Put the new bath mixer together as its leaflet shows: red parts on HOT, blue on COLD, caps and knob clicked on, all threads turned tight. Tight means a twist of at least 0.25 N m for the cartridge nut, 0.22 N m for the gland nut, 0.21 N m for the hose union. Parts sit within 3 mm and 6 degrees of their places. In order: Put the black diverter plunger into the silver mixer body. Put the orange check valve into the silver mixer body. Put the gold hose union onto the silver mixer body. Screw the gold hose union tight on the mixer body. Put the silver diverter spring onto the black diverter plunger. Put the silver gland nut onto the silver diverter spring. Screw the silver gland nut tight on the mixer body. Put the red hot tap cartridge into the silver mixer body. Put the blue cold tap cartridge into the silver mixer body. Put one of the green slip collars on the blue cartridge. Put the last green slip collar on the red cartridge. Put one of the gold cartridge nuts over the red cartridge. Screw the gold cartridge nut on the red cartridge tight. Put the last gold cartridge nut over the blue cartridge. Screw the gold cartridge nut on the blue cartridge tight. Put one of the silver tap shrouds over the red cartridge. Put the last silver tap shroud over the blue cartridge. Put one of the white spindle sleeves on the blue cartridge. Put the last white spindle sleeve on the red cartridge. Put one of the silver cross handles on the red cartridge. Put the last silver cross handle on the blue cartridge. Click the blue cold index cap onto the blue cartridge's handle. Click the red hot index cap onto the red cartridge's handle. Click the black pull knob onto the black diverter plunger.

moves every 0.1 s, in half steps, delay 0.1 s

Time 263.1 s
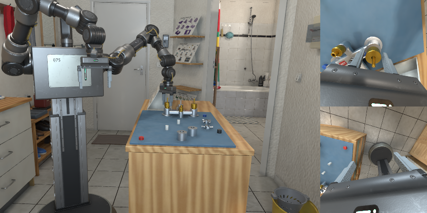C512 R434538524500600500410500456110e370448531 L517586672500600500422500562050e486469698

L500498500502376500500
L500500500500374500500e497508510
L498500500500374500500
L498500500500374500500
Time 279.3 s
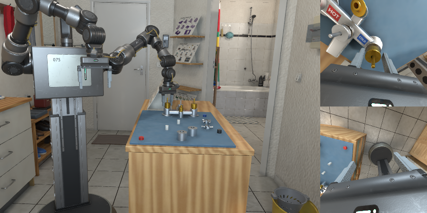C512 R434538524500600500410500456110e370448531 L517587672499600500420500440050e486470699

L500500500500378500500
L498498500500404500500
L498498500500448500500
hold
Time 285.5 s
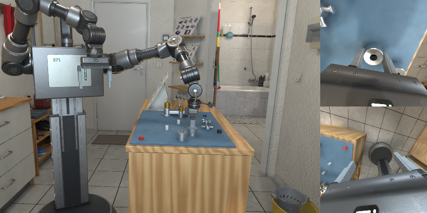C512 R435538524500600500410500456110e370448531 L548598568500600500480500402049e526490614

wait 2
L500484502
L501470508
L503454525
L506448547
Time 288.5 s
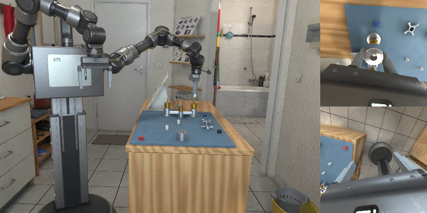C512 R435538524500600500410500456110e370448531 L563564672499600500480500402049e504472682

hold
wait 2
L498500500
L496504499
L496506499
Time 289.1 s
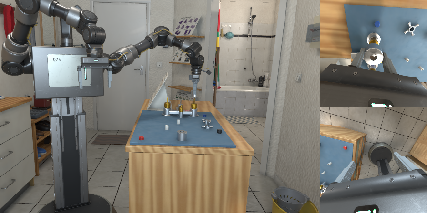C512 R435538524500600500410500456110e370448531 L563565672500600500480500402049e504472682

L498510500
L498512500
L500514498
L498512498
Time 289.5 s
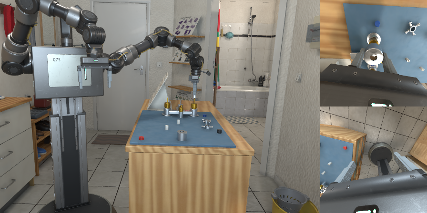C512 R434538524500600500410500456110e370448531 L563566672500600500480500402049e504473683

L500512500
L498510500
L500512500
L500512500
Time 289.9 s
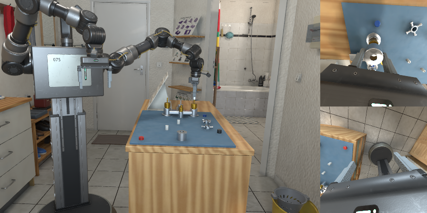C512 R435538524500600500410500456110e370448531 L563569672499600500480500402049e505475683

L500512500
L498512500
L498512500
L498512500
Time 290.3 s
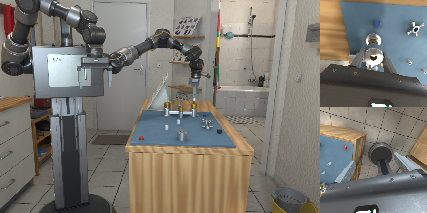C512 R435538524500600500410500456110e370448531 L563572672500600500480500402049e506476684

L500512500
L500512500
L500512500
L498512500
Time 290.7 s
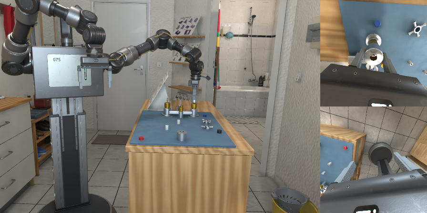C512 R435538524500600500410500456110e370448531 L563574672500600500479500402049e506478684

L498512500
L498510500
L500510500
L500512500
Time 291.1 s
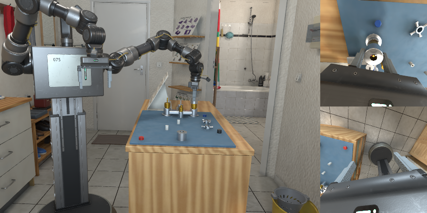C512 R435538524500600500410500456110e370448531 L562577672499600500480500402049e507479684

L500514500
L498512500
L498512500
L498510500
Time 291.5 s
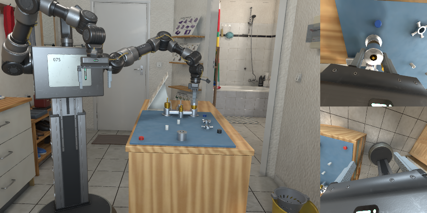C512 R435538524500600500410500456110e370448531 L563579672500600500480500402049e508480684

L500512500
L500512500
L500512500
L498512500
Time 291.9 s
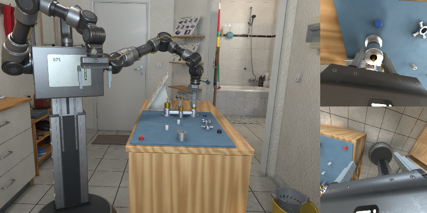C512 R435538524500600500410500456110e370448531 L563582672500600500480500402049e508482684

L498512500
L498512500
L500512500
L500512500
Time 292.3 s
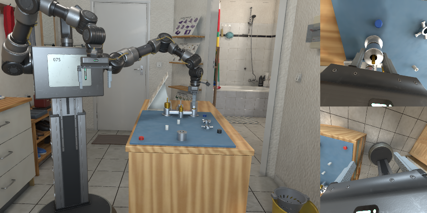C512 R435538524500600500410500456110e370448531 L562584672500600500479500402049e509483684

L500510500
L498506500
hold
hold
